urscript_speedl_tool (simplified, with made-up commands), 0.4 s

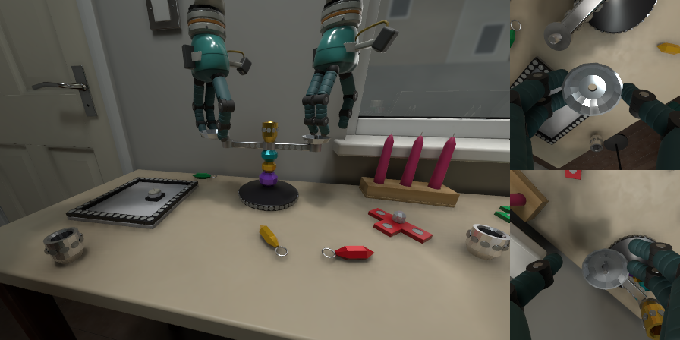R 148 32 350, 7 100 1, -80 7 -60, 64, tips 0 -41 145, 12 40 147, -12 40 146. L -76 45 344, 0 100 -1, 56 -1 -83, 47, tips 0 32 145, 12 -32 146, -12 -32 146. Base. Head 10 20. Camera 205, 0 34 94, 100 0 0

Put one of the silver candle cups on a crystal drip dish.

right: speedl(in_tool([0.185, -0.054, 0.022, -0.09, 0.03, 1.24]), a=5)
right: rq_move(148)
right: set_thumb([0.000, 0.011, 0.000])
right: set_index([0.000, -0.009, 0.000])
right: set_middle([0.000, -0.007, 0.000])
left: speedl(in_tool([0.060, -0.076, -0.089, 0.00, 0.00, 0.00]), a=5)
left: rq_move(189)
left: set_thumb([0.000, 0.000, 0.000])
left: set_index([0.000, 0.000, 0.000])
left: set_middle([0.000, 0.000, 0.000])
set_base([0.000, 0.000, 0.000])
set_head([0.00, 0.00])
